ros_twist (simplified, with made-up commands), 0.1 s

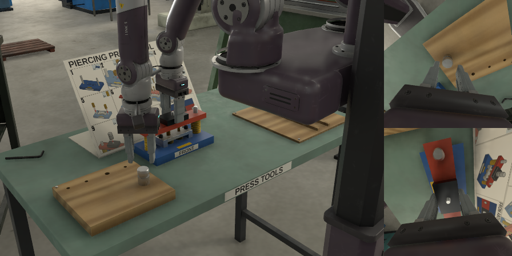R 465 39 81, 0 1 -100, 100 -4 0, 50. L 332 254 76, -1 0 -100, 72 70 -1, 42. Base. Camera -466 813 594, 67 -61 -42, -68 -73 -2

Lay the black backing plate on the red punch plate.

right_twist: {linear: {x: 0.000, y: 0.000, z: 0.000}, angular: {x: 0.00, y: 0.00, z: 0.00}}
right_gripper: {position: 0.040}
left_twist: {linear: {x: -0.010, y: 0.002, z: -0.061}, angular: {x: 0.00, y: 0.00, z: 0.00}}
left_gripper: {position: 0.042}
cmd_vel: {linear: {x: 0.000, y: 0.000}, angular: {z: 0.00}}
